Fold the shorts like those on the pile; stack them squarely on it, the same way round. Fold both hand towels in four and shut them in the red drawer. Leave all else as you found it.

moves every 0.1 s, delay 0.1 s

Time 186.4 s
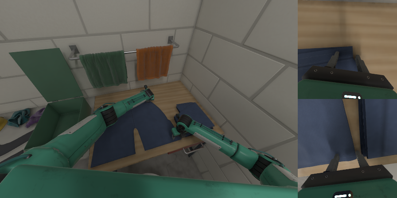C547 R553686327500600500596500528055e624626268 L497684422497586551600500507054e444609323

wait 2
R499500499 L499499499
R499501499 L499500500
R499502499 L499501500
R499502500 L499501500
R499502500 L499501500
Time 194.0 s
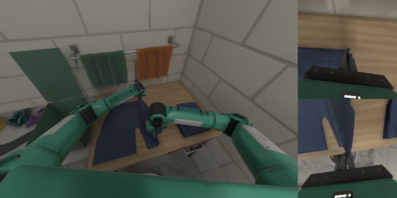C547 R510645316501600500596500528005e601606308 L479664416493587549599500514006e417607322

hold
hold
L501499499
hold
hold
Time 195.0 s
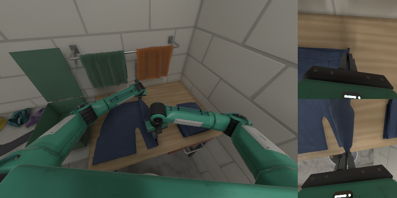C547 R510645316500600500596500528005e601606308 L479665416493587549599500514006e418607322

hold
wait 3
B498505500
B493517500
B488530500
B483541500
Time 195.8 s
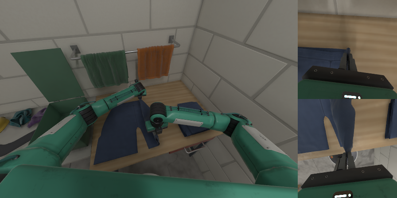C547 R509645315500600500596500528005e599606307 L478665415493587549599501514006e415607321

B480549501
B478553501
B478552500
B480549500
L502499499 B484541500
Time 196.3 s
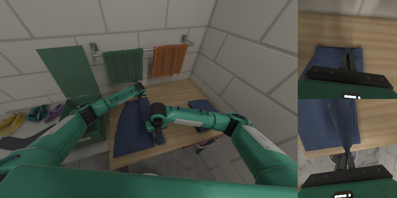C547 R511645316501600500596499528005e605606309 L479665416493587549599500514006e421607323

B487531501
B492518501
hold
hold
hold
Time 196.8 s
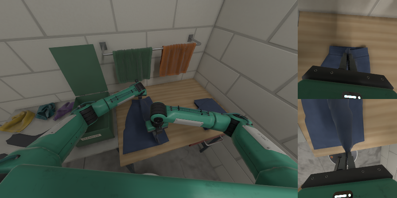C547 R511645316501600500596499528005e603606308 L480665416493587549599500514006e419607322

hold
hold
hold
hold
hold
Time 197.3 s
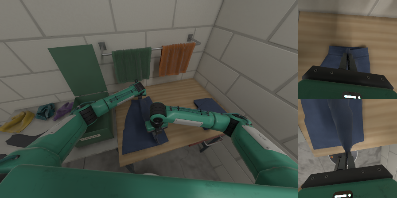C547 R510645316501600500596499528005e602606308 L479665416493587549599500514006e418607322

hold
hold
R496500498e497497503 L498499499
R491502497e494493507 L497499500500499500500
R487503497e490491510 L497500500
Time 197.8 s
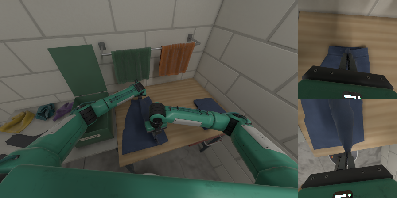C547 R508646316501600500596499528005e600604310 L478665416493587549599500514006e418607322

R484505496e486496508 L497501501500499500500
R481507495e482503505 L496502501500498500500
R478508495 L496502501501498500500
R478510495 L495503500501498500500
R479511495 L495504500
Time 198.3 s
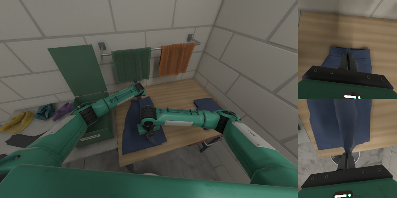C547 R499650314501600500596499528005e592605312 L477666417492587549599500517006e418607322

R480512495 L496504501500498500500
R481512495 L496504500
R481512494 L496504499500498500500
R482513495 L496504499500498500500
R483514495 L497505499500498500500
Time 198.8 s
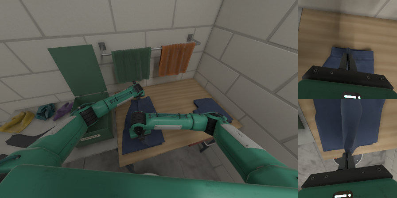C547 R488657311501600500596499528005e581610313 L474669417490587549598500520006e418608321

R484515495 L497506499500498500500
R485516495 L497506499501498501500
R485517495 L496506499501497501500
R485518496 L496506498500497500500
R486519495 L497506498
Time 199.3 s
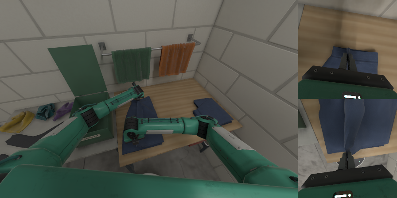C547 R479667309501600500596499528005e572614311 L472674417488587549597500524006e419610320

R488517496e490505497 L497506499500498500500
R491515497e492504498 L498506499
R494511497500500501500e495504498 L499505499500499500500
R496507497 L499503498500499500500
R498503498
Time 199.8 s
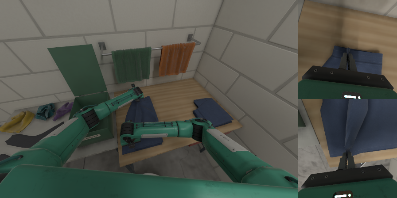C547 R473675308500600500596500528005e566618309 L471677417487587548596500527006e420611320

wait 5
R501499499
hold
hold
hold
R500501498 L500500499
R498503497 L499501499
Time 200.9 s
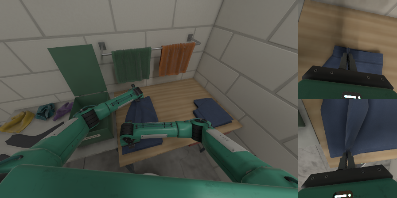C547 R473676308500600500596500528005e566618308 L471678417486587548596500527006e420612319

R496506496 L498502499
R494508495 L497503498
R493509495 L497504498
R492509494 L497504498
R492509494 L497504498
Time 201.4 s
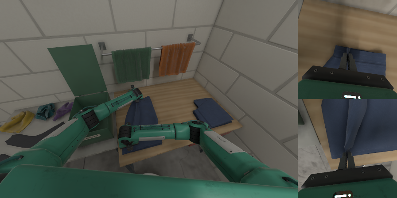C547 R469681306500600500596500528005e562620307 L469680416486587548596500527006e419612319

R494508495 L497504498
R496506496 L498502499
R497504496 L499501499
R498501497
hold
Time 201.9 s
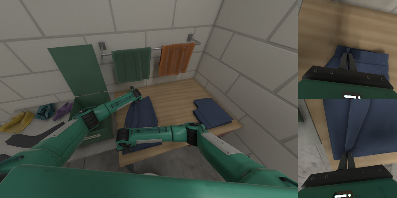C547 R467684304500600500596500528005e560622305 L468682416486587548596500527006e419613318

hold
hold
R501500498500501500530 L500499499501500500529
hold
L501499499
hold
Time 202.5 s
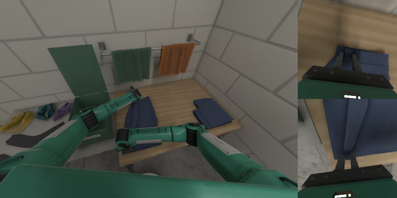C547 R467684304500600500596500527028e559622305 L468682416487587548596500527035e419613318

R501499500
hold
hold
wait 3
R498500498 L498499498
R496500498 L495499497
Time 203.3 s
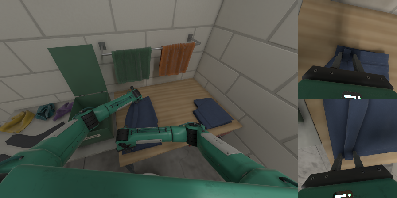C547 R466684304500600500596500527035e559622305 L468682416487587548596500527035e419613318

R493500497 L492499496
R490500496 L490499496
R487499495 L488499496
R486499495 L487499495e490497499
R485499496 L487499495
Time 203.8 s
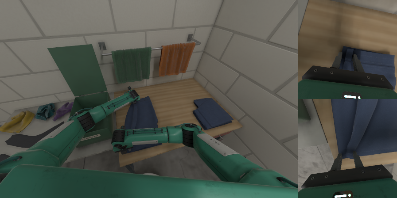C547 R460684302500600500596500527035e553623304 L462682414487587548596500527035e413613316

R485499495 L486498495
R485498495 L486498495
R486497495e486497500 L487496495
R488496495 L489495495
R490496496 L490495496
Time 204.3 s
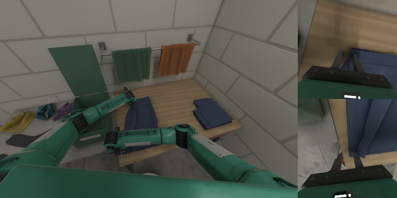C547 R453684300500600500596500527035e546622303 L455681412487586548596500527035e407613314

R492496497 L493496497
R495497498 L496497497
R498498498 L498498498
hold
hold
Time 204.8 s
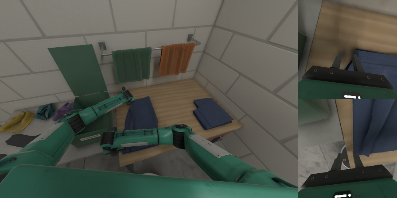C547 R449683299500600500596500527035e542622302 L452680412487586548596500527035e403613313

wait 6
R505494503500498501520 L503494499499502500520
R510488508501496501500 L505489498499505500500
R516480513501494500500 L507484498499508500500
R521475518501492500500 L509480497499511500500
R525476522502491501500 L510479497498513500500
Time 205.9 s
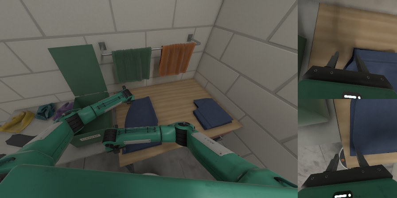C547 R453678303500600501595500532055e547619306 L453677411490587548598500520055e402611313

R527480525502490501500e528482517 L512482497498515500500
R526488526501489501500e528484514 L514490497498516501500
R525495527501490502500e527488510 L512497496498516502500
R525499527502490502500 L512499496498516502500
R525499526502490502500 L512499496498516501500
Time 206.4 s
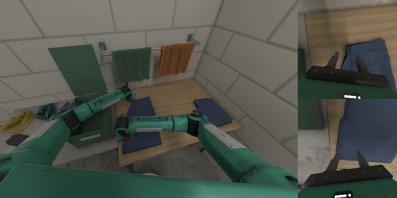C547 R467669317496600503587501550055e562611313 L459670410502589546600502492055e398607314

R524499526501490502500 L512499496498516501500e502494505
R524499527501490501500 L512499496498516502500
R525499528502490501500 L512499496499516502500
R524500528502490502500 L512499495498516502500
R524500527501490502500 L512499495498516502500
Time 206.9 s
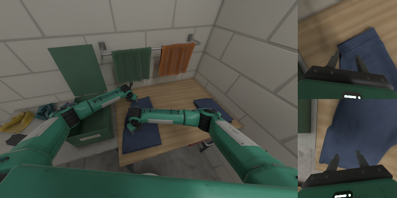C547 R480669333492600505575502566055e576606316 L466670408513591540592504461055e399604316

R523499527501490502500 L512499496498516502500
R522499527502490502500e518489502 L512499496498516502500
R523499528502489502500e516489502 L512499495499516501500
R522499528502489502500e514492500 L512499495499516501500
R521500527501490502500e511493500 L511499495498516502500
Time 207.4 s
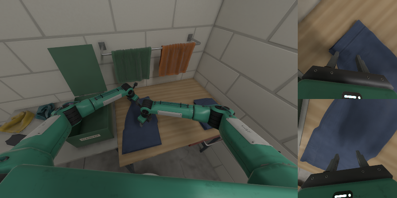C547 R492670349487599505560503580055e587601316 L472670406521592532575505434055e401603318

R521500528501490502500 L511499495498516502500
R521499528502490502500 L512500495498516502500
R521499528502490502500 L512500495498516502500
R520500528502490502500 L511499495499516502500
R518500528501490502500 L510499495499516502500
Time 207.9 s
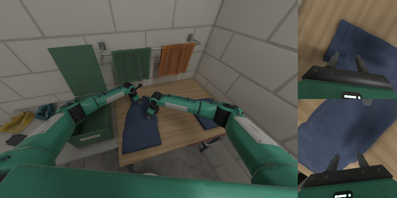C547 R504670367482598505541503591055e593597316 L479671404527594520548505413055e407601321

R518500528501490502500 L510500494498516502500
R518501528502490502500 L510500495498516502500
R518500529502490502500 L511499495498516502500
R517500529502490501500 L511499495498515502500
R516500529502490501500 L510500494498516501500e518495507
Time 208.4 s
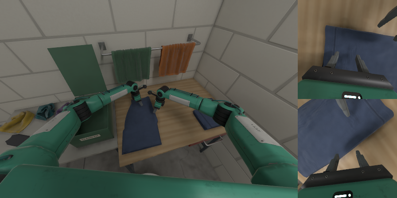C547 R513671382477597503524503597055e592596317 L484671402527596509522503402055e412601324

R515501526502491502500 L509500495499515501500
R512501522502492502500 L508499496499512502500
R509500516501494501500 L506499496499509501500
R506499511501496500500 L504499497499506501500
R503499505501498500500 L501499498500503501500
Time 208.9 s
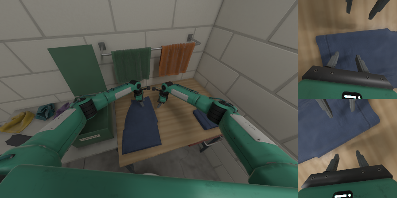C547 R520672396474597501508501600055e585596319 L489672400526596500497501400055e419599326

hold
hold
hold
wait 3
L499499498
hold
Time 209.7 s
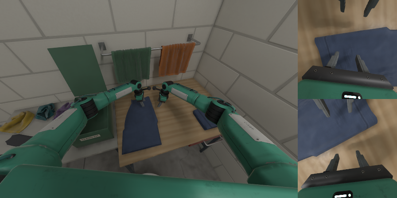C547 R521672397474596501506500600055e584595319 L489672400525597499494500400055e420599327

hold
L500499499
hold
B502497504
B507488515
R500499499 B514476530
